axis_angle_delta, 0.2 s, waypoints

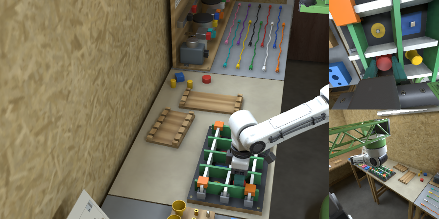R 574 485 51, 0 0 -100, 2 -100 0, 38. Base. Camera 474 1520 1081, 25 -77 -59, -96 -28 -4

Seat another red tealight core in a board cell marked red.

position: 0.0 0.0 -0.6; gripper: 0.0
base: 0.0 0.0 0.0
